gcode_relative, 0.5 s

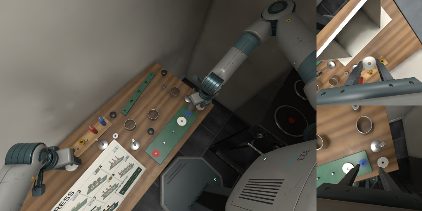R 409 -222 70, 0 0 -100, -36 -93 0, 74. L 589 400 163, 1 0 -100, 45 89 0, 52. Base. Camera 333 211 876, 26 -33 -91, -70 -72 6

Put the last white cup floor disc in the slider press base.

T1 G91 G1 X-2.6 Y-41.9 Z-21.5 A0.2 B0.2 C-9.2 S77.5
T2 G91 G1 X-24.0 Y-46.8 Z103.4 A0.3 B0.3 C-11.0 S41.9
